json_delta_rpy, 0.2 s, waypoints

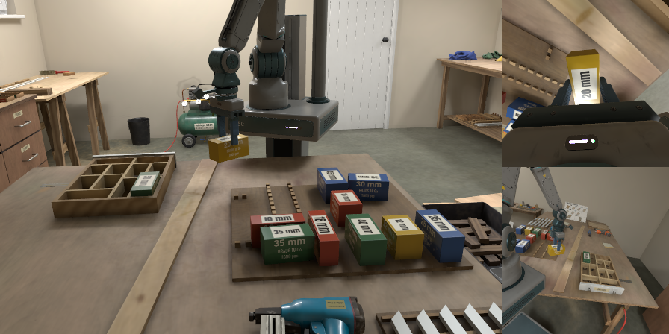R 431 22 153, 0 0 -100, -48 -88 0, 51. Base. Camera 1479 575 485, -86 -39 -34, -41 91 -3

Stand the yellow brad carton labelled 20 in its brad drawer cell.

{"arm": {"position": {"x": -6.4, "y": -103.7, "z": 0.3}, "rotation": {"roll": 0.2, "pitch": 0.0, "yaw": -11.4}, "grip": 0.38}}
